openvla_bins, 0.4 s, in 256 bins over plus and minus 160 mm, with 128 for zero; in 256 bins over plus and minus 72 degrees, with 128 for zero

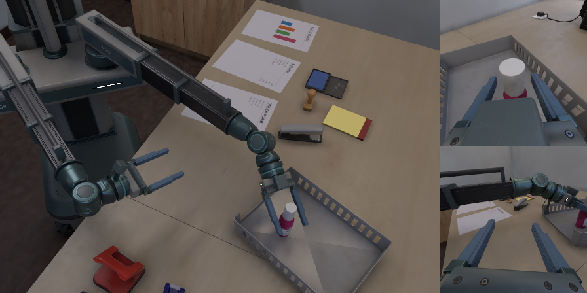R -132 45 1059, 80 -35 49, 55 75 -36, 70. L 190 210 1031, 32 93 -18, -93 26 -27, 64. Camera 1009, 3 -63 -78

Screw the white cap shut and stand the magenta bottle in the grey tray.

128 128 128 128 128 128 224 124 90 102 105 135 122 205
